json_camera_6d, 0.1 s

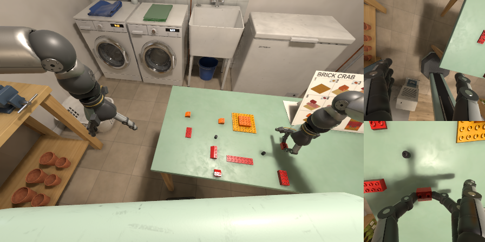R 504 118 700, -1 55 84, 15 -83 54, 25, tips 0 -22 144, 23 87 141, 0 20 146, -23 79 145. L -258 26 548, 0 56 83, 100 -4 2, 126, tips 0 76 145, 23 -74 147, 0 -74 147, -23 -74 147. Base. Camera 1529, 0 -56 -83
{"right": {"position": [0.504, 0.118, 0.700], "rotation": [-0.988, -0.132, 0.080, 0.154, -0.826, 0.543], "gripper": 0.025, "thumb": [0.000, -0.022, 0.144], "index": [0.023, 0.087, 0.141], "middle": [0.000, 0.020, 0.146], "ring": [-0.023, 0.079, 0.145]}, "left": {"position": [-0.258, 0.026, 0.548], "rotation": [-0.044, -0.827, 0.561, 0.999, -0.036, 0.025], "gripper": 0.126, "thumb": [0.000, 0.076, 0.145], "index": [0.023, -0.074, 0.147], "middle": [0.000, -0.074, 0.147], "ring": [-0.023, -0.074, 0.147]}, "base": [0.000, 0.000, 0.000]}

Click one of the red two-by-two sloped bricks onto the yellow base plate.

{"right": {"position": [0.477, 0.076, 0.714], "rotation": [-0.989, -0.124, 0.077, 0.145, -0.822, 0.550], "gripper": 0.010, "thumb": [0.000, 0.002, 0.133], "index": [0.023, 0.089, 0.139], "middle": [0.000, -0.015, 0.127], "ring": [-0.023, 0.078, 0.145]}, "left": {"position": [-0.258, 0.025, 0.549], "rotation": [-0.044, -0.826, 0.561, 0.999, -0.037, 0.023], "gripper": 0.126, "thumb": [0.000, 0.076, 0.145], "index": [0.023, -0.074, 0.147], "middle": [0.000, -0.074, 0.147], "ring": [-0.023, -0.074, 0.147]}, "base": [0.000, 0.000, 0.000]}
